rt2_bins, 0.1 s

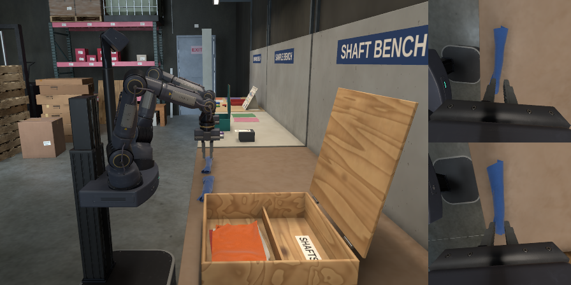R 449 -189 972, 0 -1 -100, 100 -1 0, 20. L 447 196 972, 0 0 -100, 100 1 0, 16. Base. Camera 501 -1627 1374, -2 97 -23, 100 1 -1

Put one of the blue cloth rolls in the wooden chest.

0 127 128 116 129 127 125 115 127 128 116 128 128 128 124 128 128 128
